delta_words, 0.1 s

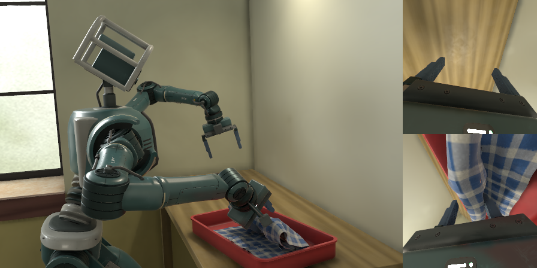R 144 385 1113, 42 63 66, -62 72 -30, 56. L 78 299 1691, 26 96 5, 96 -27 3, 110. Base. Camera 460, -1 13 99, 100 5 0

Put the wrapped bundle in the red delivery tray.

R left 3 up 2 near 1 tipaway 0 open 36 L right 0 B500500500
